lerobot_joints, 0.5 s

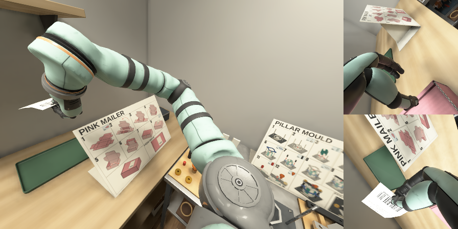R joints 96 62 -47 117 -140 113 24, 519 -126 367, 95 23 -22, -21 -6 -98, 0, tips 13 36 104, 17 43 105, 4 44 105. L joints 74 89 -62 125 122 -53 -15, 427 197 167, 15 -1 -99, -25 97 -4, 49, tips 13 -8 104, 17 -70 105, 3 -70 105. Torso joints 240. Base. Head -54 27. Camera 117 -73 537, 45 -72 -53, -80 -59 11
{"right_j1.pos": 96.4, "right_j2.pos": 61.8, "right_j3.pos": -47.5, "right_j4.pos": 117.1, "right_j5.pos": -140.4, "right_j6.pos": 113.5, "right_j7.pos": 24.3, "right_grip.pos": 0, "right_thumb_x.pos": 12.7, "right_thumb_y.pos": 35.6, "right_thumb_z.pos": 104.1, "right_index_x.pos": 16.8, "right_index_y.pos": 42.7, "right_index_z.pos": 105.4, "right_middle_x.pos": 4.3, "right_middle_y.pos": 43.8, "right_middle_z.pos": 104.8, "left_j1.pos": 73.6, "left_j2.pos": 88.9, "left_j3.pos": -61.9, "left_j4.pos": 125.0, "left_j5.pos": 121.7, "left_j6.pos": -53.3, "left_j7.pos": -14.9, "left_grip.pos": 61, "left_thumb_x.pos": 12.8, "left_thumb_y.pos": -8.5, "left_thumb_z.pos": 104.4, "left_index_x.pos": 17.3, "left_index_y.pos": -70.4, "left_index_z.pos": 105.3, "left_middle_x.pos": 3.5, "left_middle_y.pos": -70.2, "left_middle_z.pos": 105.2, "t1.pos": 239.8, "forward.pos": 0.0, "left.pos": 0.0, "turn_left.pos": 0.0, "pan.pos": -54.1, "tilt.pos": 27.5}

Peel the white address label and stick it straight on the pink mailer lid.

{"right_j1.pos": 100.3, "right_j2.pos": 49.0, "right_j3.pos": -54.1, "right_j4.pos": 119.6, "right_j5.pos": -145.5, "right_j6.pos": 117.6, "right_j7.pos": 35.4, "right_grip.pos": 0, "right_thumb_x.pos": 15.9, "right_thumb_y.pos": 54.5, "right_thumb_z.pos": 95.9, "right_index_x.pos": 16.1, "right_index_y.pos": 28.6, "right_index_z.pos": 98.7, "right_middle_x.pos": 3.8, "right_middle_y.pos": 37.7, "right_middle_z.pos": 101.4, "left_j1.pos": 73.6, "left_j2.pos": 88.9, "left_j3.pos": -61.9, "left_j4.pos": 125.1, "left_j5.pos": 121.6, "left_j6.pos": -53.3, "left_j7.pos": -14.8, "left_grip.pos": 61, "left_thumb_x.pos": 13.0, "left_thumb_y.pos": -8.2, "left_thumb_z.pos": 104.4, "left_index_x.pos": 17.4, "left_index_y.pos": -70.2, "left_index_z.pos": 105.3, "left_middle_x.pos": 3.5, "left_middle_y.pos": -70.3, "left_middle_z.pos": 105.3, "t1.pos": 239.8, "forward.pos": 0.0, "left.pos": -0.1, "turn_left.pos": 0.0, "pan.pos": -54.1, "tilt.pos": 27.5}
